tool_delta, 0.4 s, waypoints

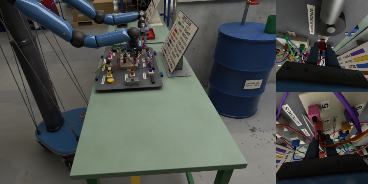R -47 543 1255, -3 82 57, -100 0 -5, 23. L 18 543 1434, 3 80 -60, 100 0 5, 23. Base. Camera 634, -2 56 83, 100 4 0

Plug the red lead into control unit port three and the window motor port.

R505500506500500500477 L504499507500500500477 B500500500
